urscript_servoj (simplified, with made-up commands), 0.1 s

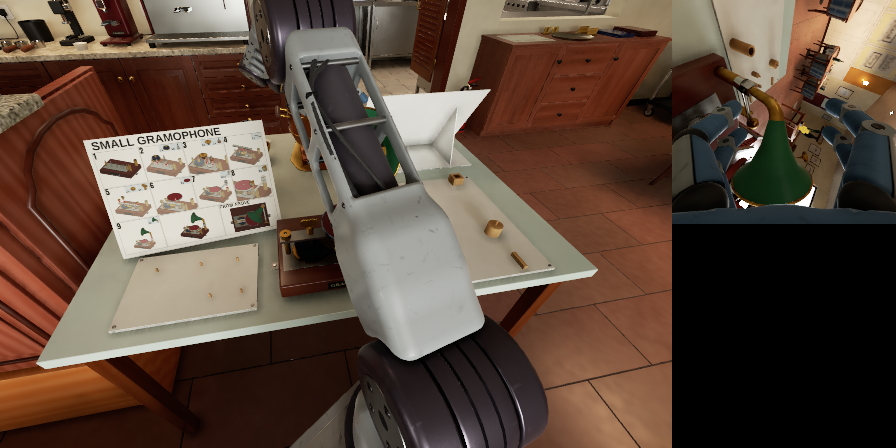R joints 18 51 62 -48 111 110, 798 -339 285, -76 -49 -43, -15 -51 84, 93, tips 19 -55 146, 18 54 146, -18 55 147, -18 -55 146. Torso joints 339. Base. Head -41 42. Camera 298 136 569, 56 -48 -67, -65 -76 0
servoj([0.3071, 0.8940, 1.0821, -0.8374, 1.9382, 1.9241])
rq_move(67)
set_thumb([0.019, -0.055, 0.146])
set_index([0.018, 0.054, 0.146])
set_middle([-0.018, 0.055, 0.147])
set_ring([-0.018, -0.055, 0.146])
set_torso([0.339])
set_base([0.000, 0.000, 0.0000])
set_head([-0.7083, 0.7399])

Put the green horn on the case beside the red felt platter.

halt
